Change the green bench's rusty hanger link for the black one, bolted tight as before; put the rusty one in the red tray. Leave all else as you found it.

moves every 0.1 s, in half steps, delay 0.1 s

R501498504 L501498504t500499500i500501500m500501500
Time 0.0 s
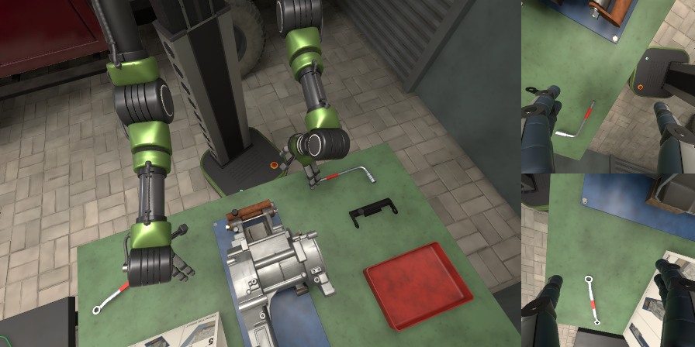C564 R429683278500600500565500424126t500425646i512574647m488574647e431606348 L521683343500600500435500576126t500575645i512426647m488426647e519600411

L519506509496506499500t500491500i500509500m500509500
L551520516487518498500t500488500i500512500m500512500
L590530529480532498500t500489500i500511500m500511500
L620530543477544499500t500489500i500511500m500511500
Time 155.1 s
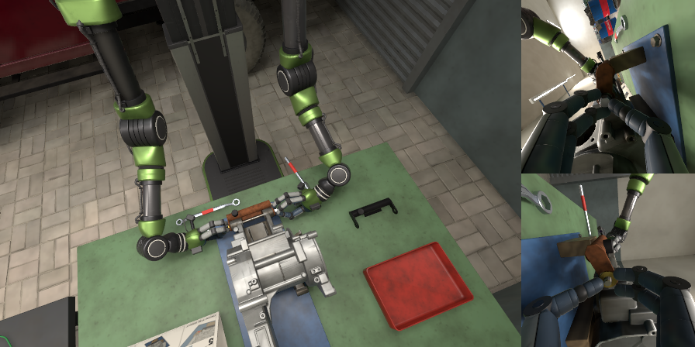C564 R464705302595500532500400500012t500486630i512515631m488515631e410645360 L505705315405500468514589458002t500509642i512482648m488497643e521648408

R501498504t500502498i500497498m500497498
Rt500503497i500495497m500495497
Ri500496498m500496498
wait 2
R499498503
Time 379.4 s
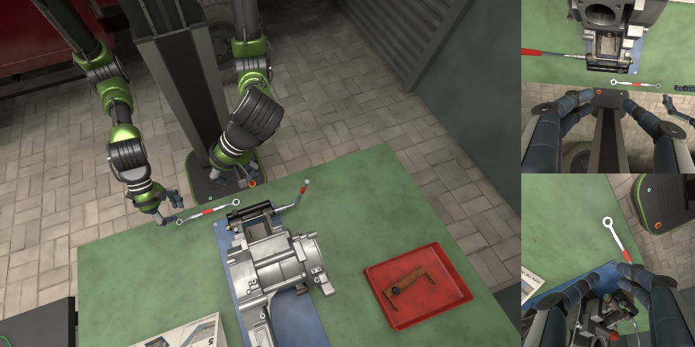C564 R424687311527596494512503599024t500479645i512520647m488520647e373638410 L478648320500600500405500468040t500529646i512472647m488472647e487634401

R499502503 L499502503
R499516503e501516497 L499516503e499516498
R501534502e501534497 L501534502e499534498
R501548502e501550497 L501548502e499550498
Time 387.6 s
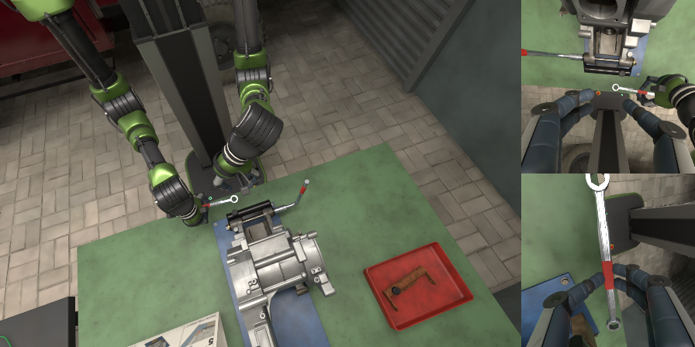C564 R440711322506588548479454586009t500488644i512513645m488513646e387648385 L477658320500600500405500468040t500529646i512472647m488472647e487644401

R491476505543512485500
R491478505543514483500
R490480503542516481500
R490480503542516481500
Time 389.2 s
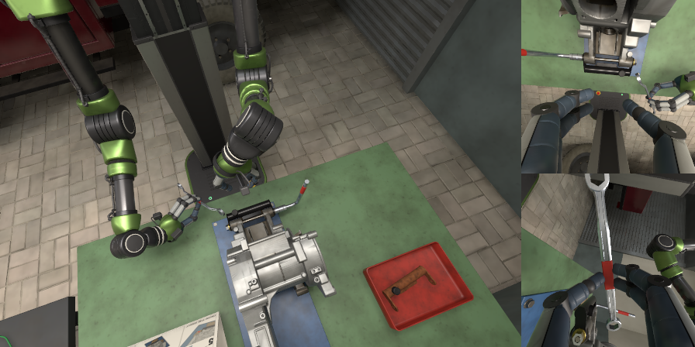C564 R437698322563511577485405526009t500488644i512513645m488513646e386643363 L477658320500600500405500468040t500529646i512472647m488472647e487644401

R505480496535532506500
R506480498536532508500
R510480499536532510500
R513480500537530512500
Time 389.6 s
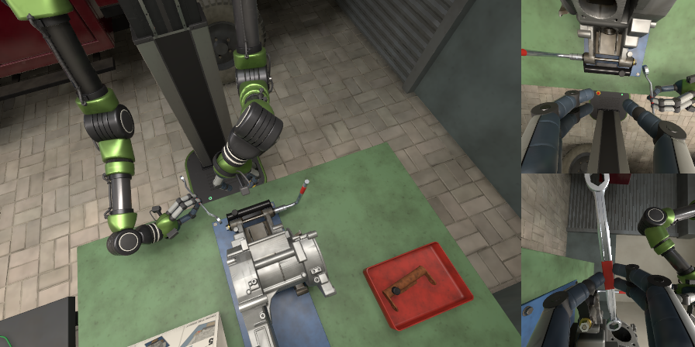C564 R438694321576499565491401508009t500488644i512513645m488513646e384644365 L477658320500600500405500468040t500529646i512472647m488472647e487644401

R516480499536530514500
R518480499536528514500
R521480500536528516500
R523482501536528516500
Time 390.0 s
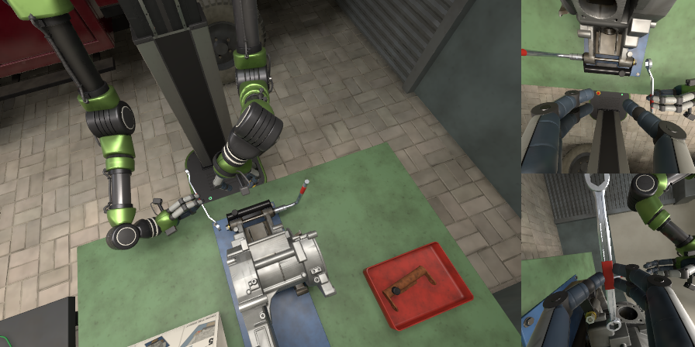C564 R441691320586493550499401488009t500488644i512513645m488513646e383645370 L477658320500600500405500468040t500529646i512472647m488472647e487644401

R525484499534526517500
R525486499531522513500
R522488497526518511500
R517492501519514509500
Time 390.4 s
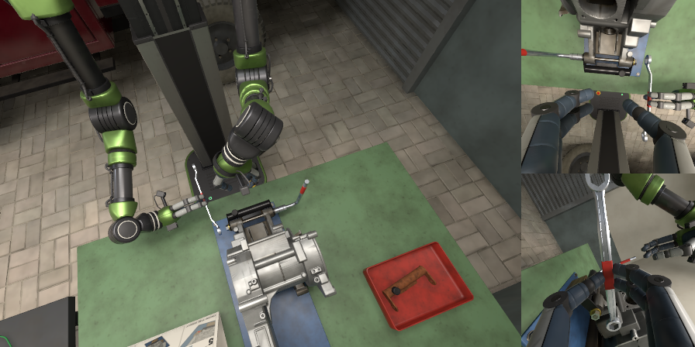C564 R445689319593493535505405469009t500488644i512513645m488513646e383647374 L477658320500600500405500468040t500529646i512472647m488472647e487644401

R511496501
R505496503505504503500
hold
hold
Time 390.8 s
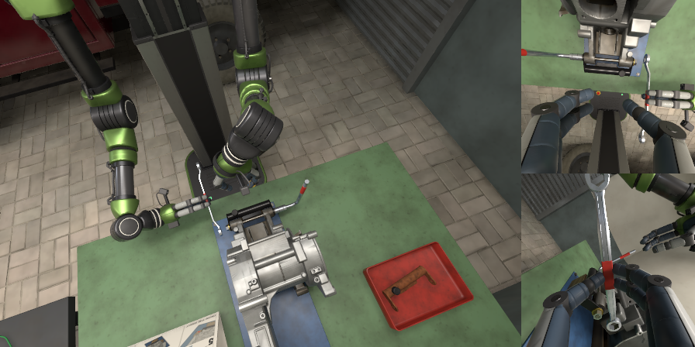C564 R447688319595494530506408462009t500488644i512513645m488513646e383647376 L477658320500600500405500468040t500529646i512472647m488472647e487644401

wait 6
R502508506
R502518512500502500500
R503530518
R502536520
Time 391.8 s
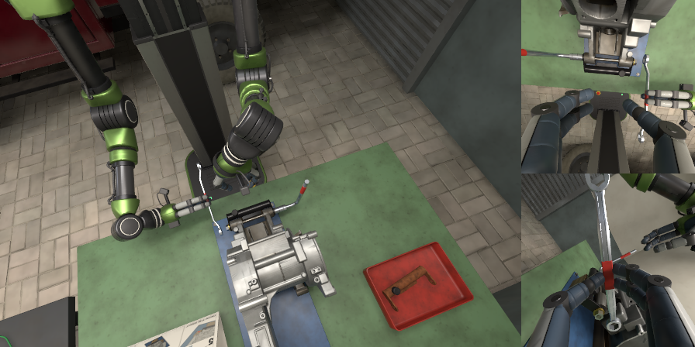C564 R447689319595494530506408462009t500488644i512513645m488513646e383647376 L477658320500600500405500468040t500529646i512472647m488472647e487644401

R499532511501494497500
R492524500503484495500
R488512489504478492500
R485506486503474491500
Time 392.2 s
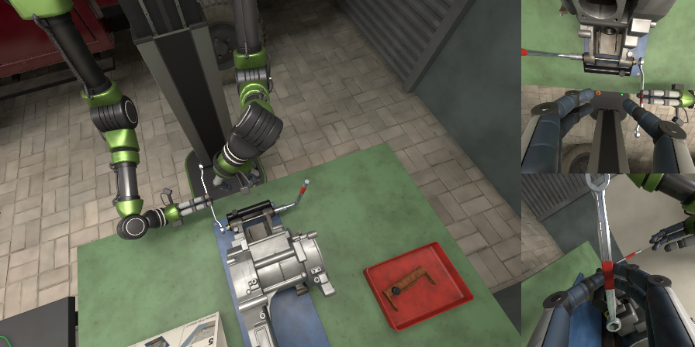C564 R447695321594492532506408461009t500488644i512513645m488513646e383647374 L477658320500600500405500468040t500529646i512472647m488472647e487644401

R488504489504478492500
R491502492502482493500
R497498499
R503496501
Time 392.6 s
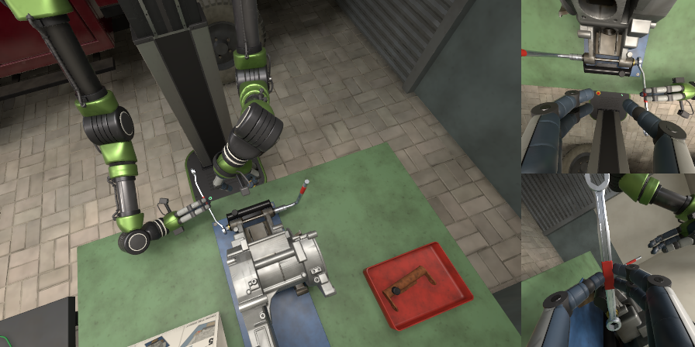C564 R445696319589487544506409460009t500488644i512513645m488513646e385642361 L477658320500600500405500468040t500529646i512472647m488472647e487644401

R508498504
R509498503
R508498506
hold
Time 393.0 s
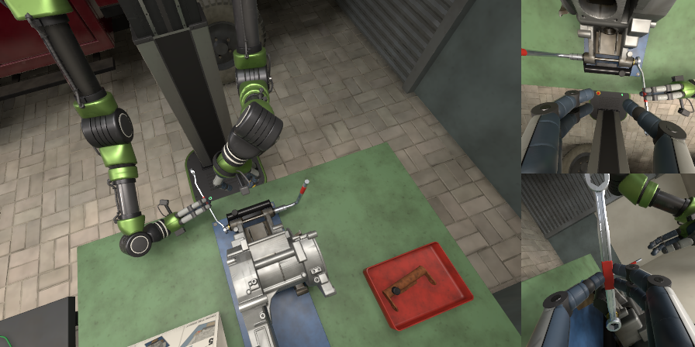C564 R445696319588486546506409460009t500488644i512513645m488513646e386642359 L477658320500600500405500468040t500529646i512472647m488472647e487644401

R500496508
hold
R498496507
R498496507
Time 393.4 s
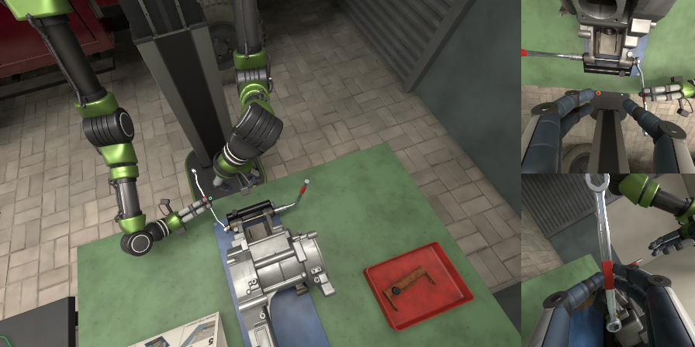C564 R446696320588486546507409460009t500488644i512513645m488513646e386642360 L477658320500600500405500468040t500529646i512472647m488472647e487644401

hold
R500496508
R507496510499508503500
R515496516498516507500
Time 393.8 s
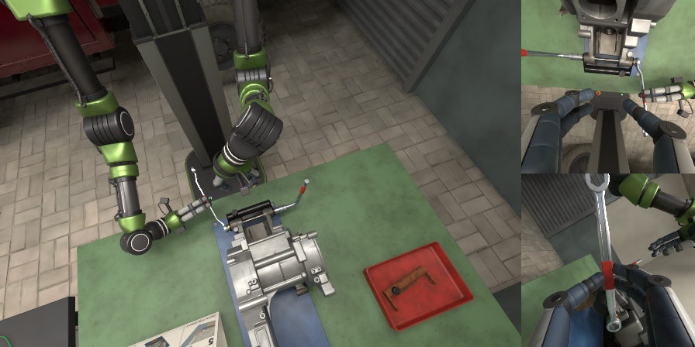C564 R446695321588486546507409460009t500488644i512513645m488513646e386642361 L477658320500600500405500468040t500529646i512472647m488472647e487644401

R520496517497522509500
R520494519497524509500
R519496515496522508500
R518496511498520507500
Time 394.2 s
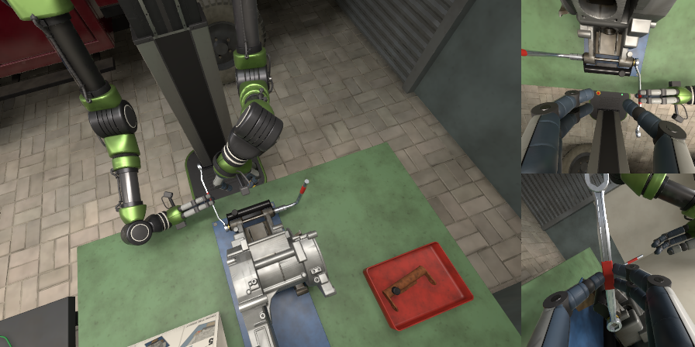C564 R448695323593491537507408461008t500488644i512513645m488513646e384646372 L477658320500600500405500468040t500529646i512472647m488472647e487644401

R514498506
R511498503
R512498505499506503500
R513498507499508503500
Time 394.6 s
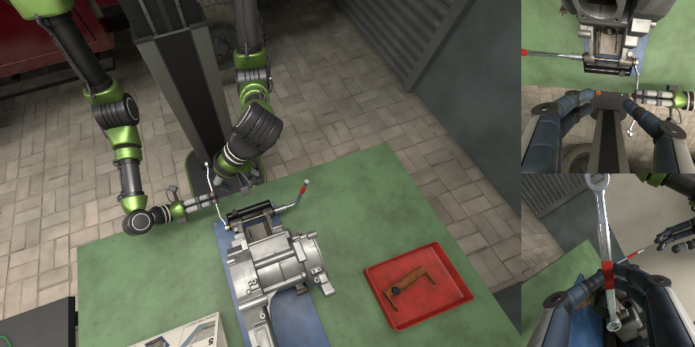C564 R451695324596494529506408461008t500488644i512513645m488513646e383647379 L477658320500600500405500468040t500529646i512472647m488472647e487644401

R513498509499508503500
R510498505
R503498501500500500500
R492498496501494497500
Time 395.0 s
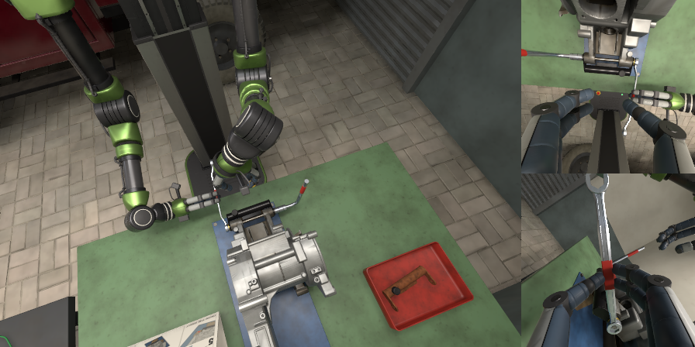C564 R453695324597496525506408461008t500488644i512513645m488513646e383648382 L477658320500600500405500468040t500529646i512472647m488472647e487644401

R491500497501492496500
hold
R498500501
hold
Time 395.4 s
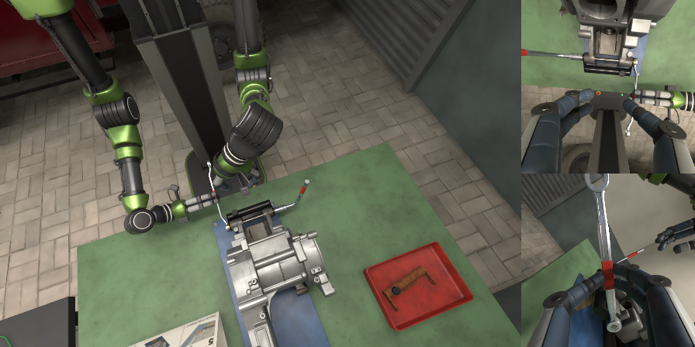C564 R452695324596494528506408461008t500488644i512513645m488513646e383648379 L477658320500600500405500468040t500529646i512472647m488472647e487644401

hold
hold
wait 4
R499506504491500499500
R500512506484500496500
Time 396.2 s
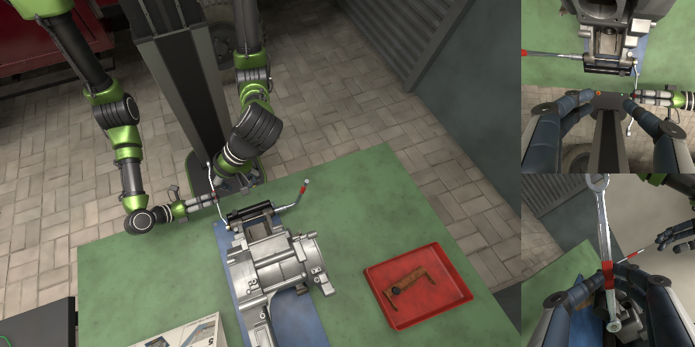C564 R452695324596494529506408461008t500488644i512513645m488513646e383647379 L477658320500600500405500468040t500529646i512472647m488472647e487644401

R498518507477500494500
R498520507477500493500
R498522507476500491500
R500524506476500491500
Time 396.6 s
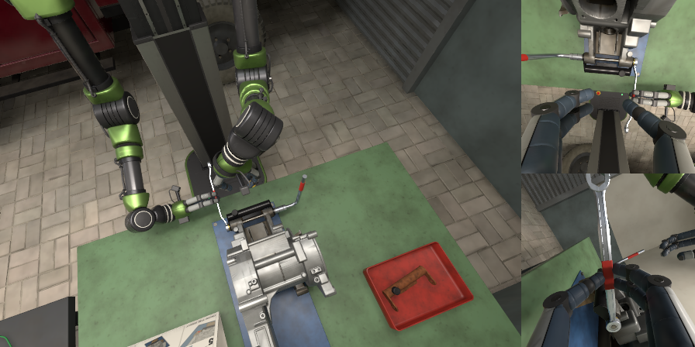C564 R452698325595494529502404472008t500488644i512513645m488513646e383648380 L477658320500600500405500468040t500529646i512472647m488472647e487644401

R500522506474500491500
R499522504475500493500
R499522504475502493500
R499522503475500493500
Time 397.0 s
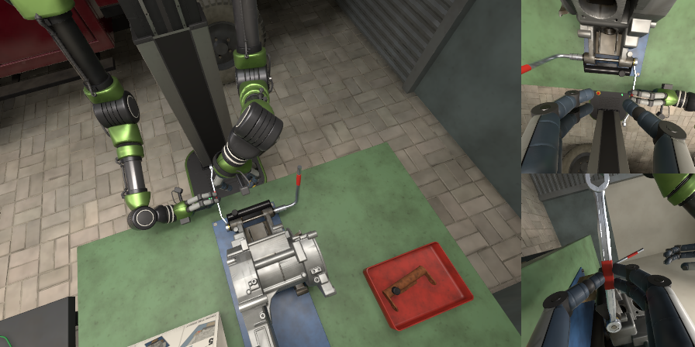C564 R451702326595493531497401486008t500488644i512513645m488513646e383648381 L477658320500600500405500468040t500529646i512472647m488472647e487644401

R501522502475500493500
R500522500477500493500
R500522500477502493500
R500520500477502493500
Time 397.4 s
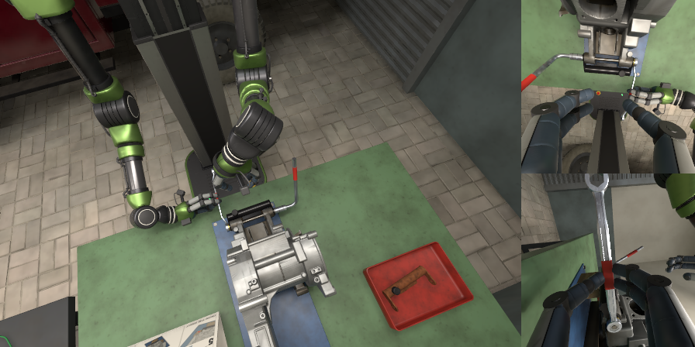C564 R451706326595493532493400500008t500488644i512513645m488513646e383648381 L477658320500600500405500468040t500529646i512472647m488472647e487644401

R500514500482500495500
R502506499491500497500
hold
R501500502
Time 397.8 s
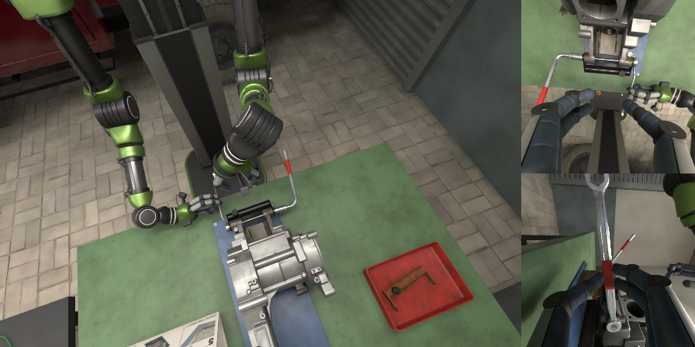C564 R451708325595493532490401509008t500488644i512513645m488513646e383648381 L477658320500600500405500468040t500529646i512472647m488472647e487644401

hold
hold
R501498502
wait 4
Rt500505499i500496499m500495499
Rt500501500i500499500m500499500
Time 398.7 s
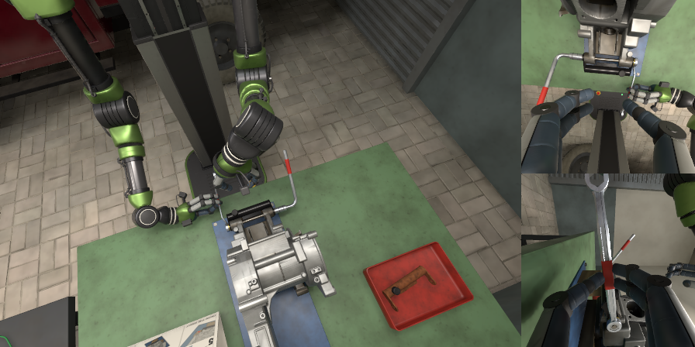C564 R451709325595493532490401509009t500488644i512513645m488513646e383648381 L477658320500600500405500468040t500529646i512472647m488472647e487644401

Rt500499500i500501500m500501500
Rt500498500i500502500m500502500
hold
Rt500500499
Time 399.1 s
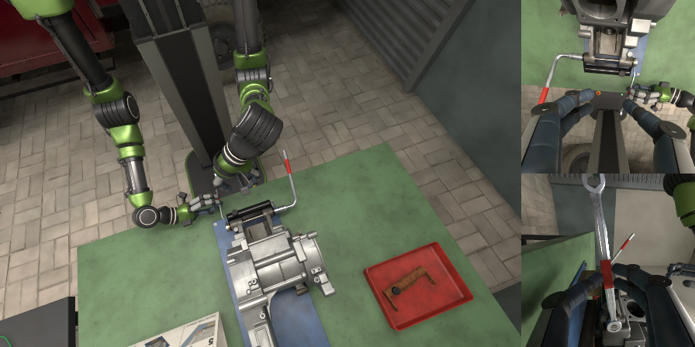C564 R452709325595493532490401509013t500484645i512514646m488514646e383648381 L477658320500600500405500468040t500529646i512472647m488472647e487644401

Rt500495499i500506500m500507500
Rt500493500i500507500m500507500
Rt500492501i500506501
Rt500494501i500504501
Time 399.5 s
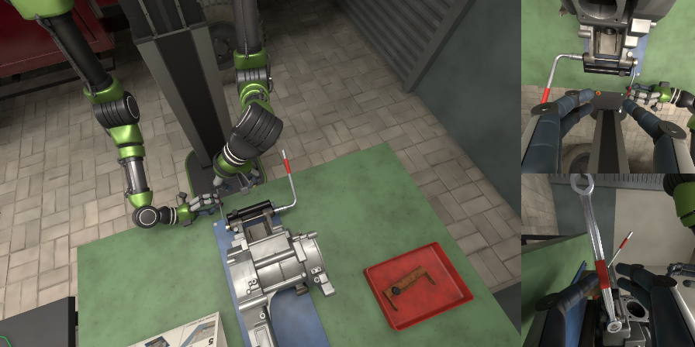C564 R452709325595493532490401509026t500477645i512520646m488520646e383648381 L477658320500600500405500468040t500529646i512472647m488472647e487644401

Rt500491500i500507500m500507500
Rt500492500i500506500
Rt500494500i500505500
hold
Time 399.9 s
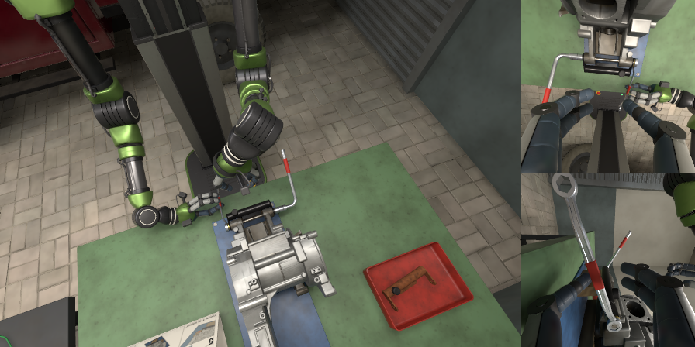C564 R452708325595493532490401509042t500467645i512526646m488527646e383648381 L477658320500600500405500468040t500529646i512472647m488472647e487644401

Rt500494500i500506500m500506500
hold
hold
Rt500499500
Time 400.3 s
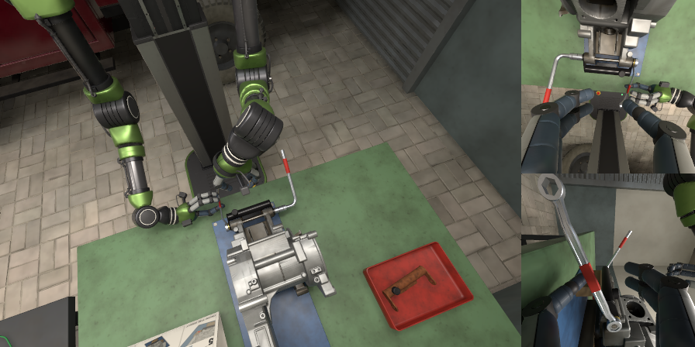C564 R452709325595493532490401509054t500461645i512532646m488532646e383648381 L477658320500600500405500468040t500529646i512472647m488472647e487644401

R501502502497500499500t500496499i500506500m500506500
R500506500491500499500t500496500
R500508500489500497500
R500508500t500498500
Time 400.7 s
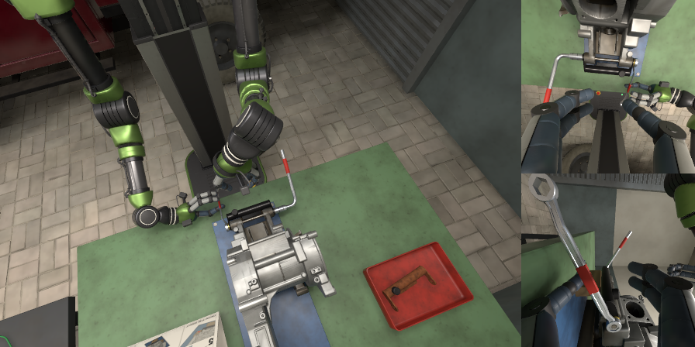C564 R452709325595493532489401512061t500459645i512537646m488537646e383648381 L477658320500600500405500468040t500529646i512472647m488472647e487644401

hold
hold
hold
R488504495t500497499
